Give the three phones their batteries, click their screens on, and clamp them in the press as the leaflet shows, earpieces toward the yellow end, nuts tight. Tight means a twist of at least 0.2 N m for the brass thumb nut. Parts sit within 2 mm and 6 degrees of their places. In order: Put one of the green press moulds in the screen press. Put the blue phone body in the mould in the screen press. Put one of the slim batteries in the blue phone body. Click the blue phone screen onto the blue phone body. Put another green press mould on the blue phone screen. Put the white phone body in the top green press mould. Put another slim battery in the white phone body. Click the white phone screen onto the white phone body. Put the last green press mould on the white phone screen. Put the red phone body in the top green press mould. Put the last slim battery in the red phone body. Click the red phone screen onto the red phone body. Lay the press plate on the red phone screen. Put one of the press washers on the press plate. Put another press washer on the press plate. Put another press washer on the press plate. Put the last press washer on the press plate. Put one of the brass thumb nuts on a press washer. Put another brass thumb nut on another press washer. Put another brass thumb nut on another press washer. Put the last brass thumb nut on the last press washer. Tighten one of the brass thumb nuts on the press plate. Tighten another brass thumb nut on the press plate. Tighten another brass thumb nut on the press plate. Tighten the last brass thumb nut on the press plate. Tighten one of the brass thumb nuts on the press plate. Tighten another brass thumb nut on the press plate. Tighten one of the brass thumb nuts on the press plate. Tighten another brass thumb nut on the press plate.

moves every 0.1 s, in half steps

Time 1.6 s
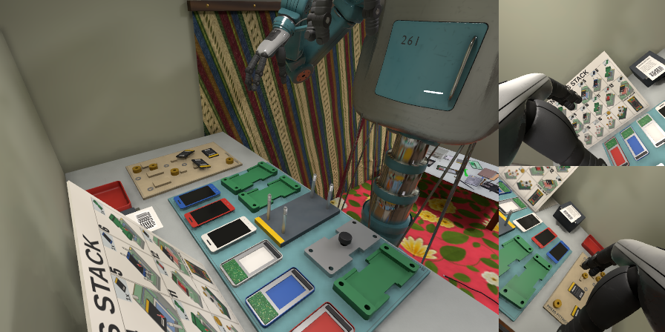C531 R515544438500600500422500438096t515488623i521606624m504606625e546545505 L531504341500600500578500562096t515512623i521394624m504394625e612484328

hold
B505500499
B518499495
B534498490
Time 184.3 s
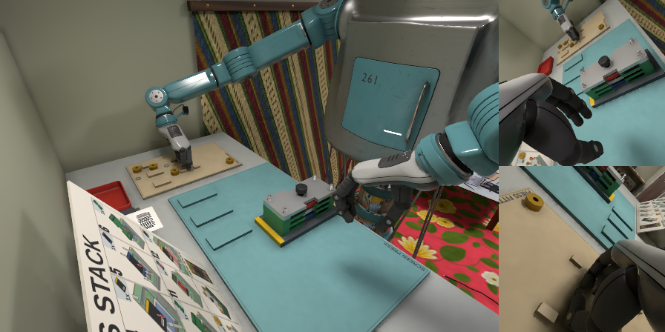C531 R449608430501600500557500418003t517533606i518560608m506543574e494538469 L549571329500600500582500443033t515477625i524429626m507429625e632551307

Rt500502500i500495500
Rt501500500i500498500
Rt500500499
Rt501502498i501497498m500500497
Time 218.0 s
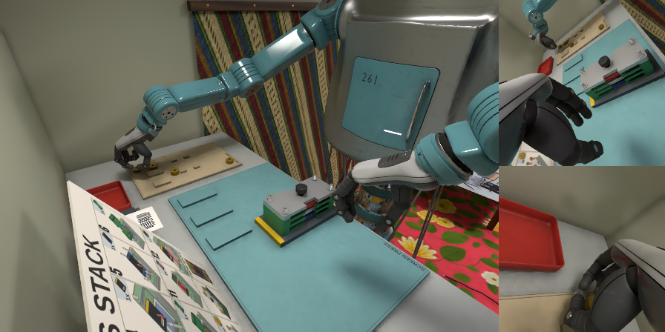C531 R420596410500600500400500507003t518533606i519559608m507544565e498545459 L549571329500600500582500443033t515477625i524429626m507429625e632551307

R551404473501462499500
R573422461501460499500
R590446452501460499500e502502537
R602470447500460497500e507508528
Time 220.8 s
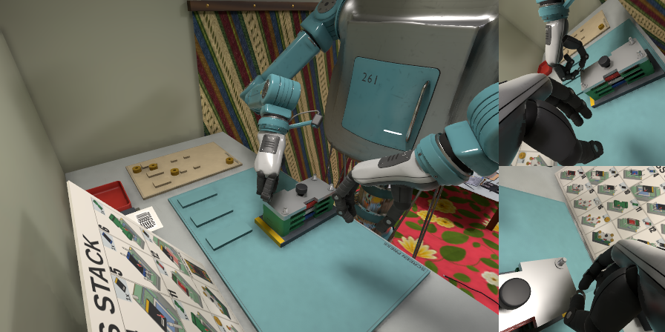C531 R512587363500600502466502406003t518533606i519559608m507544565e508557454 L549571329500600500582500443033t515477625i524429626m507429625e632551307

R500514500
R500514500
R500512500t499503498i500497499m500501500
Rt500501500i500499500
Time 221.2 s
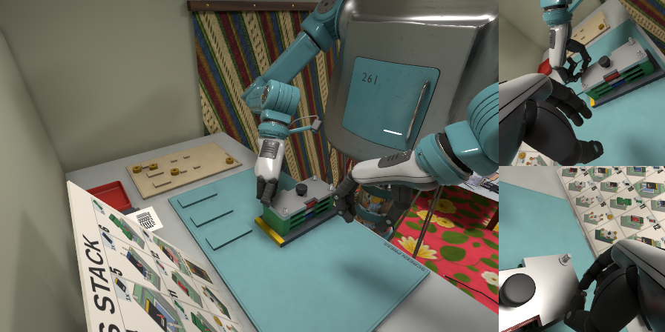C531 R512589363500600502466502406003t518533606i518559608m507544565e509558455 L549571329500600500582500443033t515477625i524429626m507429625e632551307

Rt500499500i500501500m500499500
Rt500498500m500499500
Rt500497500i500503500
Rt500499500i500503500m500500504
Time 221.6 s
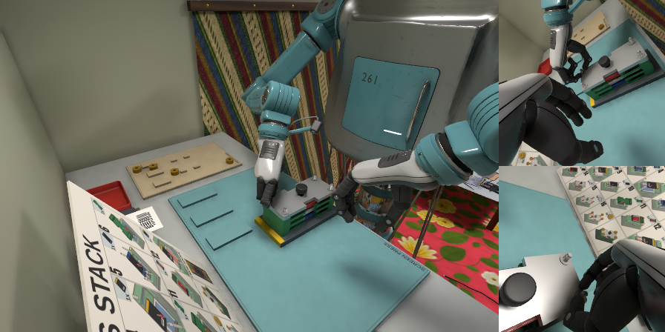C531 R512590363500600502466502406005t518531606i518560608m507543565e509558455 L549571329500600500582500443033t515477625i524429626m507429625e632551307

Rt499499500i499504500m500500506
R500498500t499498500i499504500m500500506
R500494500m500500505
R500474500
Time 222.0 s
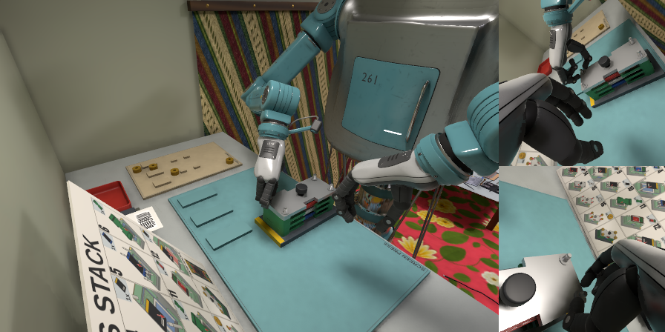C531 R512589363500600502466502406009t517529606i517565608m507543572e509558455 L549571329500600500582500443033t515477625i524429626m507429625e632551307

R500452500m499501502
R500442500
R500446500m500500501
R500466500m500500501
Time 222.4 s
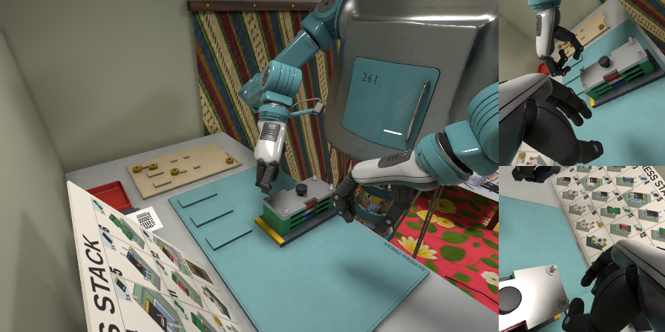C531 R512578363500600502466502406010t517529606i517565608m506544574e506555452 L549571329500600500582500443033t515477625i524429626m507429625e632551307

hold
R500498500
hold
hold
Rt501497504i500504505m500500504
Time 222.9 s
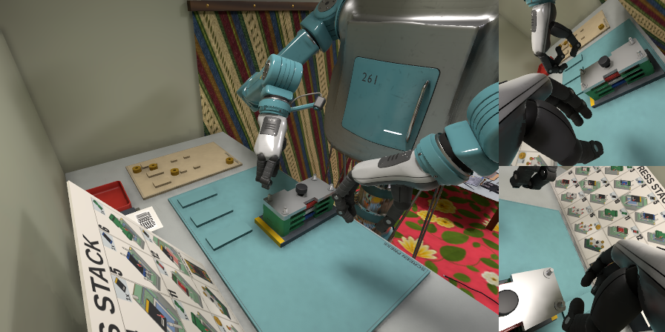C531 R512577363500600502466502406011t517529607i517565608m506543574e506554452 L549571329500600500582500443033t515477625i524429626m507429625e632551307

Rt501487514i500516515m499504521
Rt500473518i502530517m498525543
Rt499468513i505532510m500548544
Rt498474504i506522501m501557528
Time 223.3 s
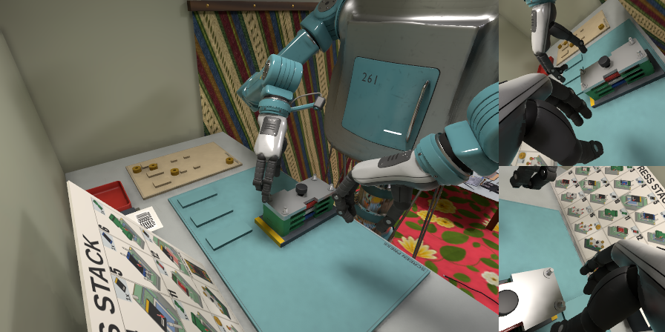C531 R512577363500600502466502406074t517499625i520600626m505576622e506554452 L549571329500600500582500443033t515477625i524429626m507429625e632551307

Rt498485498m502535508
Rt498493498i502504499m501520500
hold
Ri501501500
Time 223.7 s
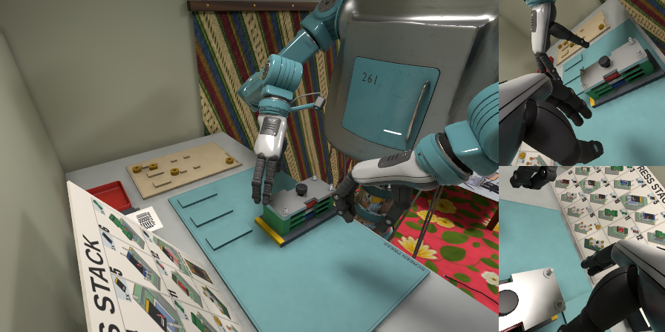C531 R512577363500600502466502406096t515489623i523606624m506606625e506554452 L549571329500600500582500443033t515477625i524429626m507429625e632551307

R497500503t500505501i501497501m500496500
R482496511500506500500t500511501i500492501m500489500
R463492523500512500500t500515501i500487501m500488500
R435494538500520500500t500512500i500488500m500488500
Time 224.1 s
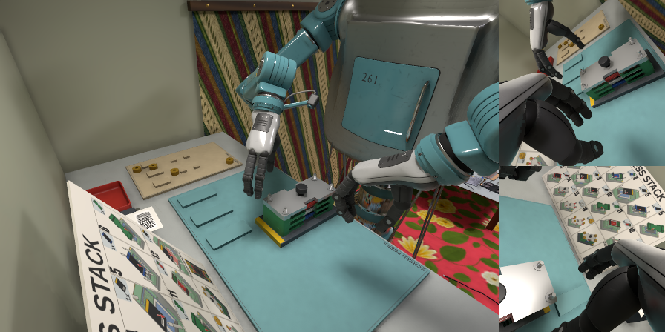C531 R507576366500600502461502408078t515501625i524595626m506595625e505554454 L549571329500600500582500443033t515477625i524429626m507429625e632551307

R415500552500528500500t500511500i500489500m500488500
R402502560500532500500t500512500i500489500m500488500e482484559
R400500563500532500500t500514500i500488500m500488500
R397498563500532500500t500512500i500489500m500488500
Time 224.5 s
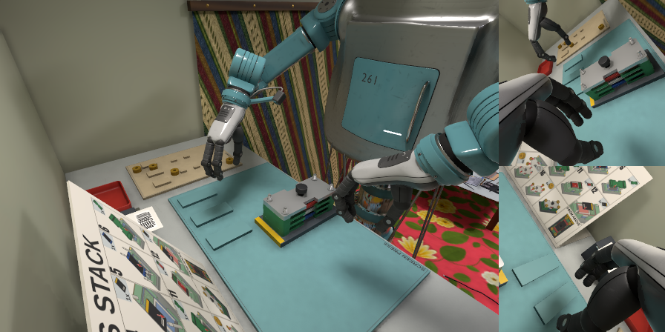C531 R486576379501600502441502420049t515516625i524580626m506580625e501551466 L549571329500600500582500443033t515477625i524429626m507429625e632552307

R397500563500532500500t500510500i500488500m500488500
R395500564499532501500t500499500i500499500m500499500
R395500564499532501500t500505499i500497499m500498499
R397500563501534501500t500502500i500496500m500497500
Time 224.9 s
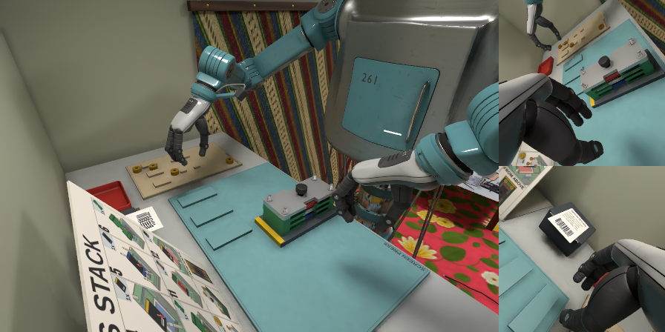C531 R463576392501600501423502436037t515522624i524574625m506573625e500547475 L549571329500600500582500443033t515477625i524429626m507429625e632551307

R397500563501534501500t500504500i500495500
R397500563500532503500t500499500i500501500m500501500
R397500563499532501500t500505499i500499499m500498499
R398502561499532501500t500501500i500498500m500499500
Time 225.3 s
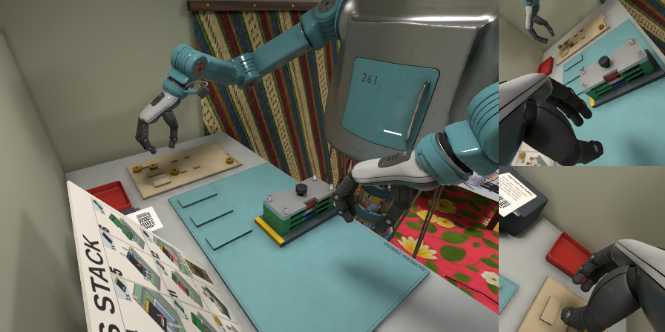C531 R441576405501600500410501456031t515525624i524571625m506571625e498544477 L549571329500600500582500443033t515477625i524429626m507429625e632551307

R398508561500532503500t500503500m500498500
R401520561500532503500t500504499i500497500m500498500
R407536558501532501500t500499500i500499500m500500501e489486479
R423558546501532501500
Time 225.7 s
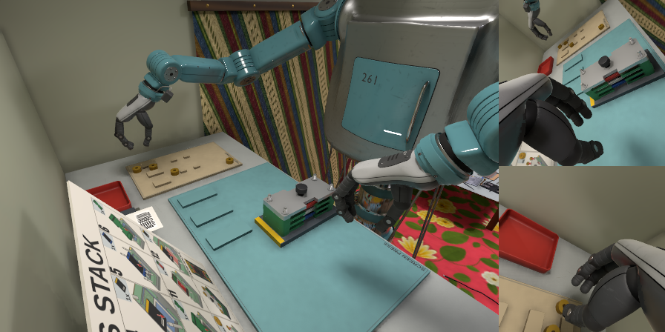C531 R420581417501600500402501479027t515527624i524568625m506569625e496541474 L549571329500600500582500443033t515477625i524429626m507429625e632551307

R442576534500530503500i500501500
R467576519500520503500
R486560506500510503500m500500499
R497534500
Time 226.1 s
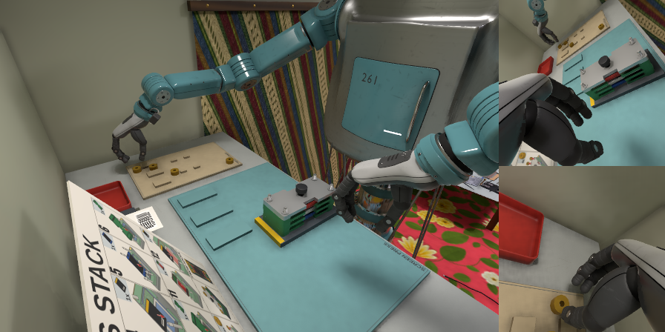C531 R414595421501600500400501491030t515525624i524569625m506570625e496543468 L549571329500600500582500443033t515477625i524429626m507429625e632551307

hold
hold
hold
R501514501
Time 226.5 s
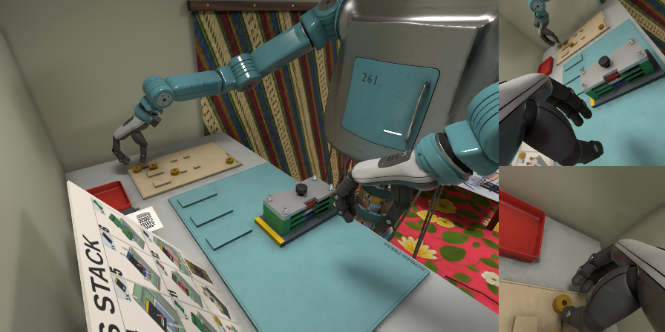C531 R414596421500600500400500491030t515525624i524569625m506570625e496543467 L549571329500600500582500443033t515477625i524429626m507429625e632551307

R501526501
R501530499
R501526499
R501522499
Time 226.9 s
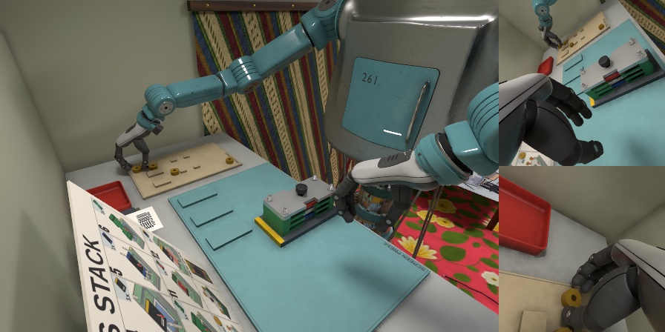C531 R414602421500600500400500491030t515524624i524569625m506570625e497545466 L549571329500600500582500443033t515477625i524429626m507429625e632551307

R500514500
R500506500
hold
hold
Rt500504500i500496500m500495500
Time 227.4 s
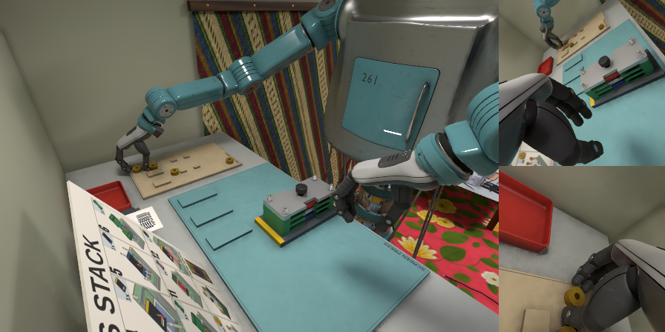C531 R414603421500600500400500491030t515525624i524569625m506570625e498545465 L549571329500600500582500443033t515477625i524429626m507429625e632551307

Rm500491500
Rt500504500i500496500m500496500
Rt500504500i500496500m500501500
Rt500499500i500496500
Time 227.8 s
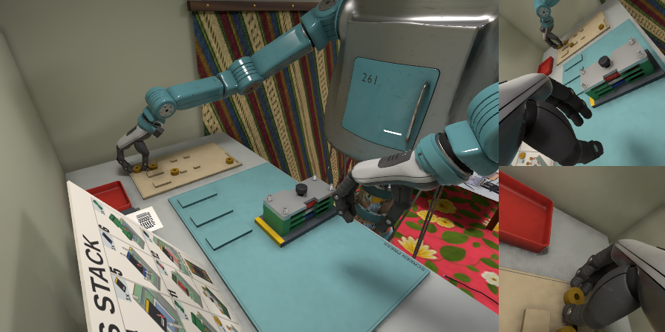C531 R414603421500600500400500491022t515528624i524564625m506566625e498545465 L549571329500600500582500443033t515477625i524429626m507429625e632551307

Ri500496500
Rt500505499i500499500m500497500
Rt501511498i499498499m500495499
Rt501509498i499499499
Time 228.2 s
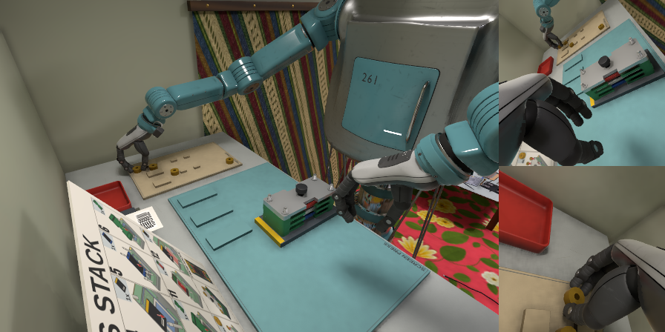C531 R414603421500600500400500491019t515529624i524564625m506564625e498545465 L549571329500600500582500443033t515477625i524429626m507429625e632551307

Rt501506499m500498499
Ri500497499m500497499
Rt501507498i500496499
Rm500496499
